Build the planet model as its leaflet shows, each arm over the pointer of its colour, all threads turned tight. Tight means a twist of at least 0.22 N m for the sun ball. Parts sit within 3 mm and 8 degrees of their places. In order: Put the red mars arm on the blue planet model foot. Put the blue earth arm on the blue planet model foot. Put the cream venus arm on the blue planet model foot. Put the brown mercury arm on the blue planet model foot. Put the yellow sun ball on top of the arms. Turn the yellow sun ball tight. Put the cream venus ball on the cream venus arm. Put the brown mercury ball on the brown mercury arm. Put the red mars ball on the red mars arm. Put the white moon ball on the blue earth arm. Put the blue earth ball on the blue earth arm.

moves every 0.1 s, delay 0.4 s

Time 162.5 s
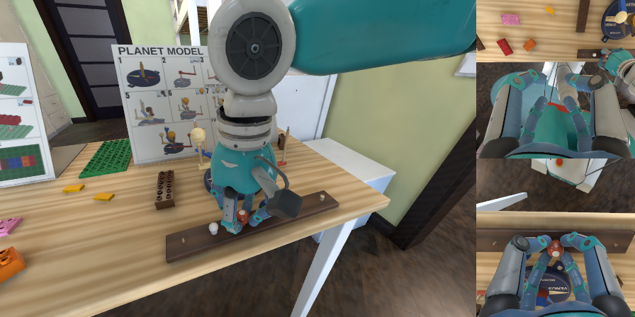C530 R500551294500600500409500541019t500484624i517500624m500517624r484500624e571486297 L447479285500600500543500590038t500525623i525500623m500474623r475500623e377433268 E500531

R500496500i493500496m500491496r509500496
R500492499
R500486499
R500480500
R500470500
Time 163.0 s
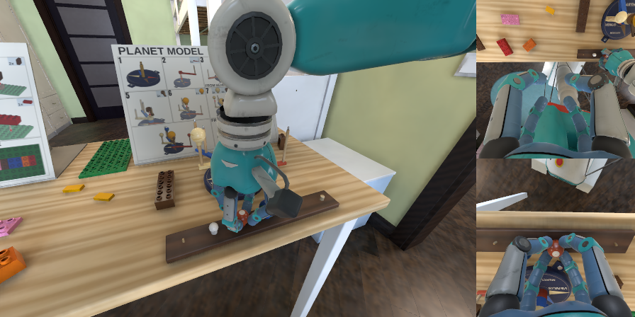C530 R500551294500600500409500541017t500485623i515500623m500516623r485500624e571486297 L447479285500600500543500590038t500525623i525500623m500474623r475500623e377433268 E500531

R500458499
R500449499
R500446499
R505452508
R514465522
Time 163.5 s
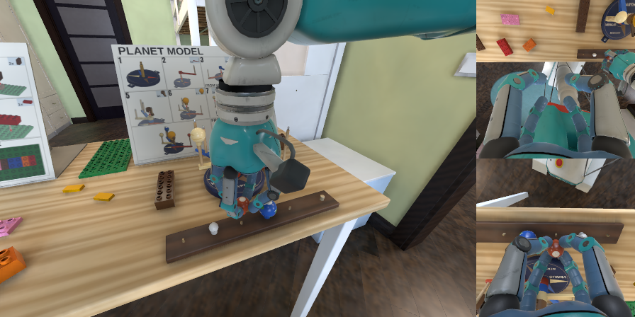C530 R500540295500600500409500541017t500485623i515500623m500516624r485500624e572478298 L447479285500600500543500590038t500525623i525500623m500474623r475500623e377433268 E500531

R521478535
R525489542
R527495544
R528497544
R527497544
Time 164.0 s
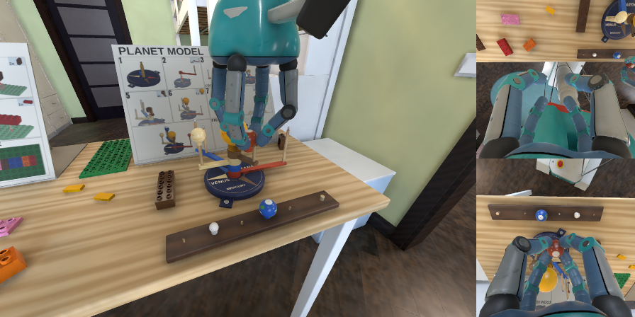C530 R504517301500600500409500541017t500485623i515500623m500516624r485500624e577466298 L447479285500600500543500590038t500525623i525500623m500474623r475500623e377433268 E500531

R527497544e509497498
R524500540e504497499
R519505531
R512510519
R506514508
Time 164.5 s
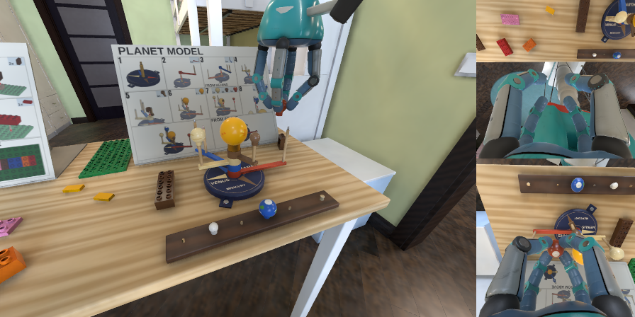C530 R518514325500600499409500541017t500485623i515500623m500516624r485500624e585466297 L447479285500600500543500590038t500525623i525500623m500474623r475500623e377433268 E500531

R501510502
R500504500
hold
hold
hold
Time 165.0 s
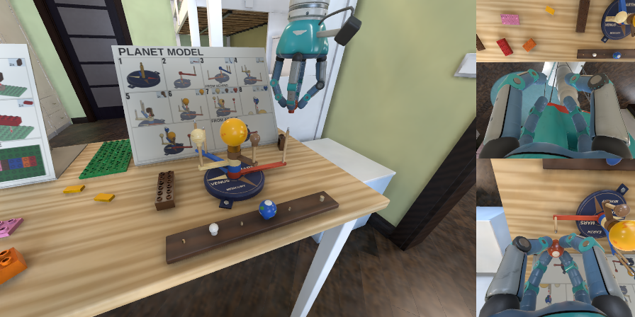C530 R526520338500600499409500541017t500485623i515500623m500516624r485500624e586468297 L447480285500600500543500590038t500525623i525500623m500474623r475500623e377433268 E500531

R499504498
R499510498
R500512498
R500510499
R500508499
R500506499
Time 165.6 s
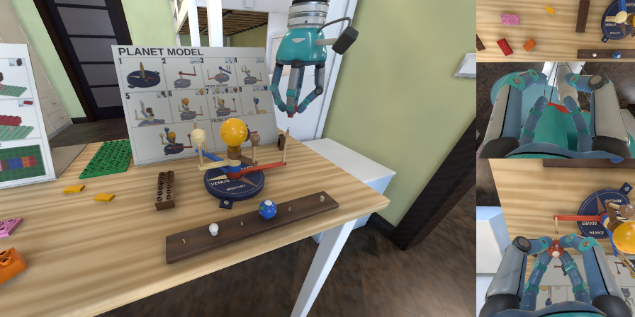C530 R526522337500600500409500541017t500485623i515500623m500516624r485500624e586470297 L447480285500600500543500590038t500525623i525500623m500474623r475500623e377433268 E500531

hold
hold
hold
R500500499t500502499i496500498m500496498r505500498 L505506500t500495500i495500500m500505500r505500500
R500502499t500499500i499500500m500499500r501500500 L511514501
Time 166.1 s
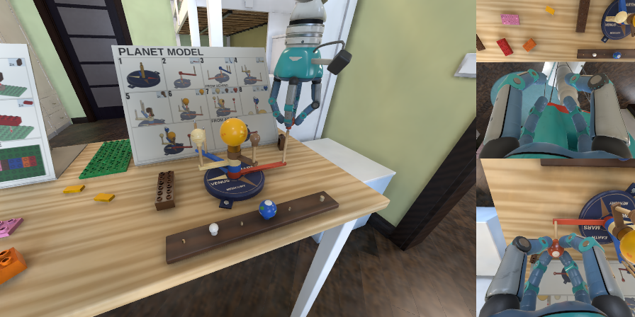C530 R526528337500600500409500541017t500485623i515500623m500516624r485500624e585473297 L447480285500600500543500590038t500525623i525500623m500474623r475500623e377433268 E500531

Rt500498500i501500500m500501500r498500500 L521527502i495500500m500505500
Rt500497500i503500500m500503500r497500500 L528537503t500497499i495500498m500505498r505500498
Rt500496500i504500500m500504500r496500500 L532542503t500499500i499500500m500502500r501500500
Rt500495500i506500500m500506500r493500500 L533543503500500500500
R500493499t500496500r495500500 L534543503
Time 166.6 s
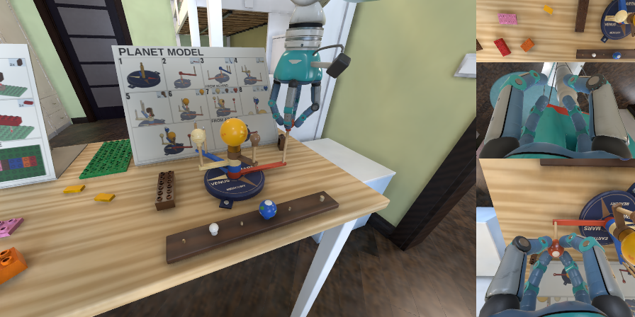C530 R526528337500600500409500541019t500484623i516500623m500517624r484500624e586473297 L451484286500600500543500590030t500521623i522500623m500478623r479500623e381435273 E500531

R500486499r497500499 L534543503e536522526
R500476499m500501499 L533543503e537522522
R501469498 L533543503
R504462490 L532542503
R507459480e515476495 L530540503
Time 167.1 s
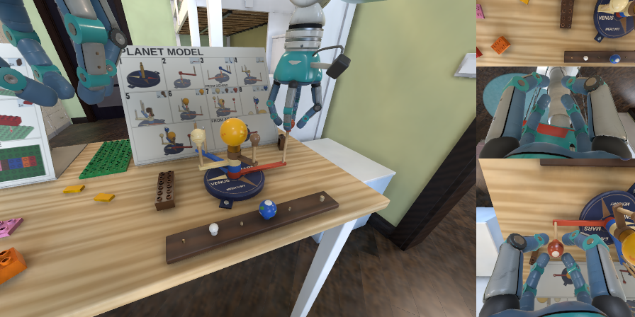C530 R525527337500600500409500541031t500478623i522500623m500522624r477500624e586472297 L469508288500600499543501590026t500520623i520500623m500481623r480500623e399446290 E500531

R512463469 L524530502501500500500
R516470461 L515519501
R517473458 L507508500
R517473457
R516473457
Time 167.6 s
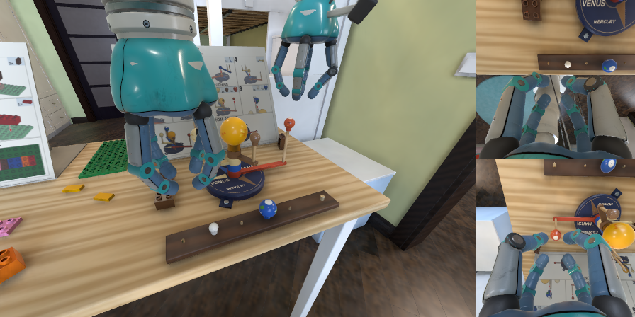C530 R528509332500600500409500541032t500477623i523500623m500523623r477500623e592461295 L486531290500600499543501590026t500520623i520500623m500481623r480500623e418459298 E500531

R517473458
R517473458
R517473458 L500499500
R516474460
R515475463e517481481
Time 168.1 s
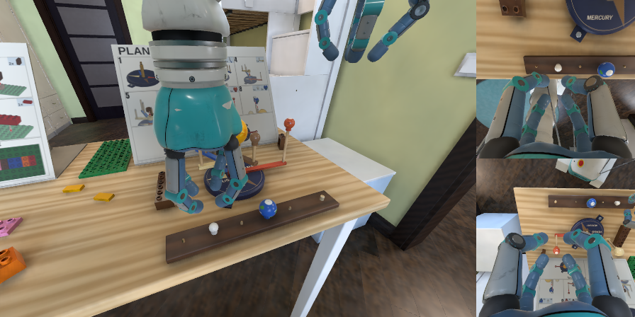C530 R537494309500600500409500541032t500477623i523500623m500523623r477500623e606454287 L488534291500600500543500590026t500520623i520500623m500481623r480500623e420461298 E500531

R511481471
R506488481 L500498499
R503494491
R501497497500500500500
hold
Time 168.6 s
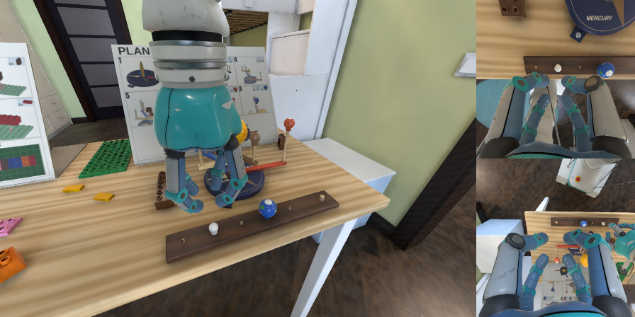C530 R546481288500600501409500541032t500477623i523500623m500523623r477500623e616445278 L488534291500600500543500590026t500520623i520500623m500481623r480500623e419461298 E500531

hold
L500505500
L501511501
L502518501
L502523501
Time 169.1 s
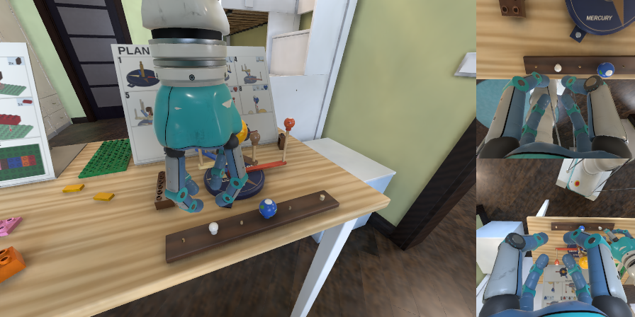C530 R547479285500600500409500541032t500477623i523500623m500523623r477500623e617444277 L488534291500600500543500590026t500520623i520500623m500481623r480500623e420461298 E500531

L501521501
L501515501
L500512499
L500511499
L500510499
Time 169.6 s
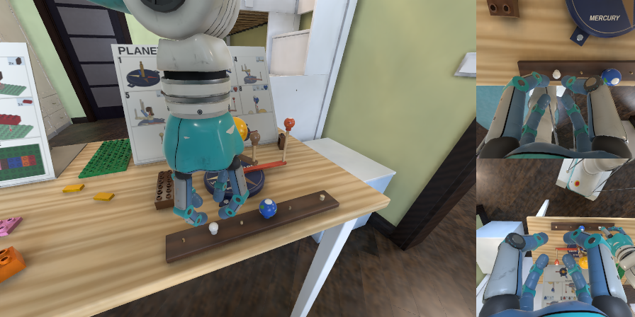C530 R547479285500600500409500541032t500477623i523500623m500523623r477500623e616444277 L489543292500600500543500590026t500520623i520500623m500481623r480500623e421468299 E500531

L500509499
hold
L500500499
L500499499
hold
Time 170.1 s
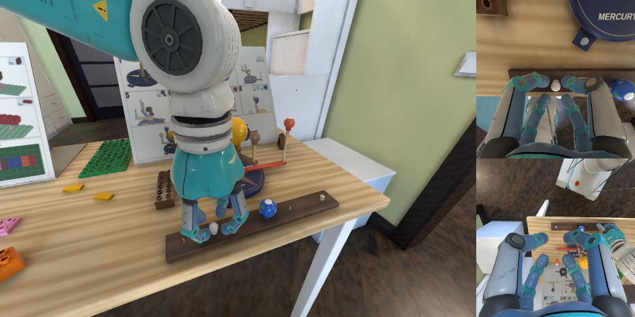C530 R547479285500600500409500541032t500477623i523500623m500523623r477500623e616444277 L489550292500600500543500590026t500520623i520500623m500481623r480500623e422472299 E500531

Lt500496500i496500500m500504500r505500500
Lt500495500i495500500m500505500
Lt500495500i495500500m500505500r506500500
Lt500495500i495500500m500505500r506500500
Lt500495500i495500500m500505500r506500500
Lt500495500i494500500m500505500r506500500
Lt500499500i494500500m500506500r506500500
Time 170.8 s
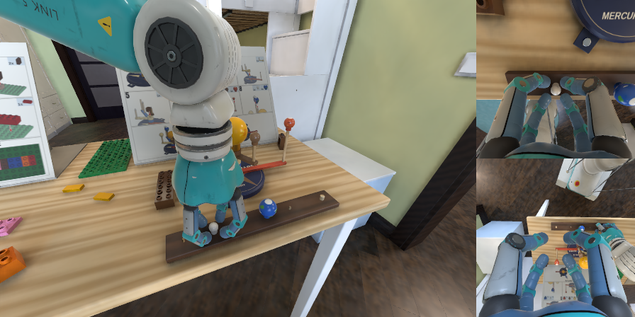C530 R547479285500600500409500541032t500477623i523500623m500523623r477500623e616444277 L489551292500600500543500590019t500516623i517500623m500484623r484500623e422472299 E500531

Lt500498499i497500498m500503498r504500498
Lt500494497i492500495m500508495r509500495
Lt500491495i489500493m500511493r512500492
L500498500t500492496r511500493
L500494500m500510495r511500494
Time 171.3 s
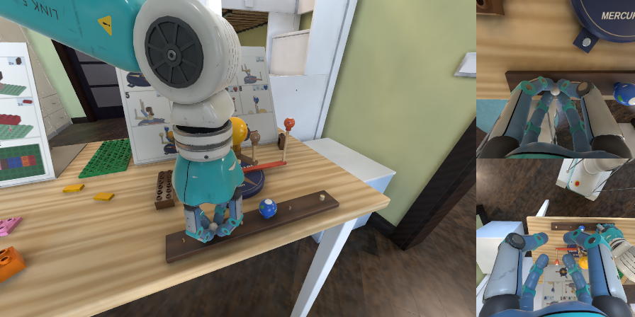C530 R547479285500600500409500541032t500477623i523500623m500523623r477500623e616444277 L489551292500600500543500590011t500512624i512500625m500488625r489500625e422472299 E500531

L500488500i490500495
L500481499
L500473499e498481500
L500461500e496473499
L500450500500502500500
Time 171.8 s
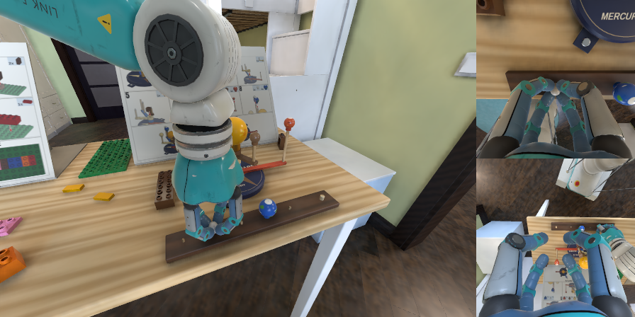C530 R547479285500600500409500541032t500477623i523500623m500523623r477500623e616444277 L489550292500600500543500590009t500511623i511500623m500489623r490500623e422471299 E500531

L500448500500508500500
L499452502500515500500
L496463512499519500500
L493474524499519500500
L489485536500519500500
